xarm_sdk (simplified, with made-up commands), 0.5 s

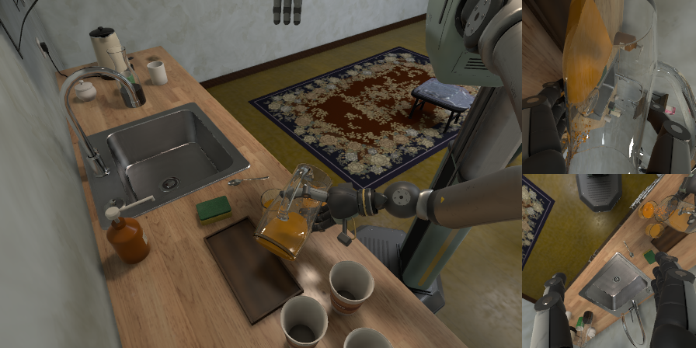R 480 80 495, 0 0 -100, 0 100 0, 126, tips 0 -75 145, 23 74 147, 0 74 147, -23 74 147. L 407 412 148, 94 -2 -35, 35 18 92, 102, tips 0 58 146, 23 -64 147, 0 -61 146, -23 -58 147. Camera 350 888 716, 20 -70 -69, -97 -24 -5
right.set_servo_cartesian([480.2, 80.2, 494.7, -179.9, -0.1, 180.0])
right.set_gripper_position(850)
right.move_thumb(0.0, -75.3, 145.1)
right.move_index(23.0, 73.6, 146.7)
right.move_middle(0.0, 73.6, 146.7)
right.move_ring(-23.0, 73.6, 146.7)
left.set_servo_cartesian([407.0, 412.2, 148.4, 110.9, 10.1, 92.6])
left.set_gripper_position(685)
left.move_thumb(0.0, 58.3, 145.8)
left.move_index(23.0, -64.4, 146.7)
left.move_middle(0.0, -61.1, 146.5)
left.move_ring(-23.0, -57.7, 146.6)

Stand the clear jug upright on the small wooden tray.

right.set_servo_cartesian([479.5, 79.3, 495.2, -180.0, 0.0, 180.0])
left.set_servo_cartesian([413.3, 420.5, 161.9, 116.2, 22.7, 96.7])
left.set_gripper_position(586)
left.move_thumb(0.0, 24.1, 143.9)
left.move_index(23.0, -43.3, 149.1)
left.move_middle(0.0, -38.4, 147.7)
left.move_ring(-23.0, -35.8, 147.1)
